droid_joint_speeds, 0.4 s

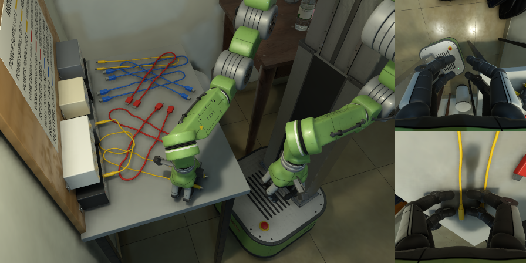R joints -30 8 40 49 130 132 -59, 472 18 -1, -10 -9 -99, -76 -64 13, 18, tips 18 -16 130, 18 18 131, -18 18 131, -18 -17 130. L joints 0 -64 66 103 132 133 -70, 278 198 50, 0 -1 -100, 94 -35 0, 20, tips 18 18 147, 18 -18 147, -18 -18 147, -18 18 147. Torso joints 692. Base. Camera 702 426 841, -34 -53 -78, -84 54 0

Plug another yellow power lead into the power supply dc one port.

[0.00, 0.00, 0.00, 0.00, 0.00, 0.00, 0.00, 0.94, 0.000, 0.015, 0.001, 0.000, -0.020, -0.001, 0.000, -0.016, 0.000, 0.000, 0.016, -0.001, 0.00, 0.00, 0.00, 0.00, 0.00, 0.00, 0.00, 0.84, 0.000, 0.000, 0.000, 0.000, 0.000, 0.000, 0.000, 0.000, 0.000, 0.000, 0.000, 0.000, 0.000, 0.000, 0.000, 0.000]
